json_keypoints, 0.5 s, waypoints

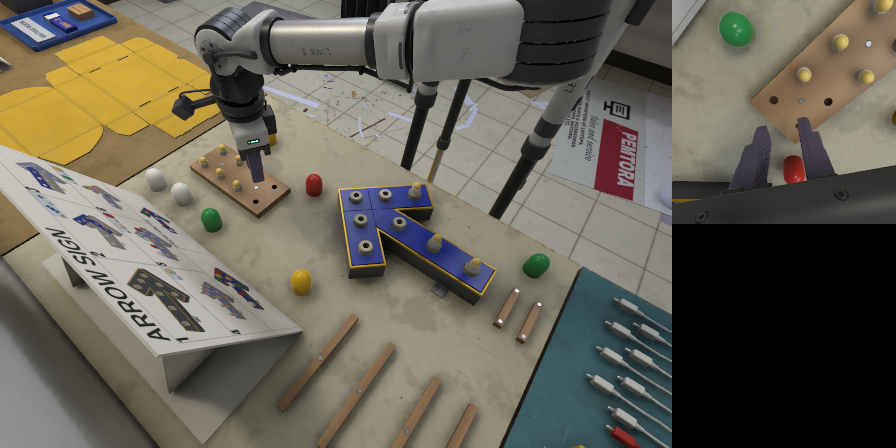R 701 -191 89, -1 0 -100, -48 -88 0, 27. Base. Camera 977 205 548, -48 -36 -80, -64 77 4
{"arm": {"points": [702.0, -191.2, 208.8, 712.6, -170.2, 88.7, 689.6, -211.7, 88.8]}, "base": [0.0, 0.0, 0.000]}

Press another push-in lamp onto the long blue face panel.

{"arm": {"points": [718.0, -237.0, 176.4, 729.5, -215.6, 56.5, 706.6, -257.2, 56.3]}}
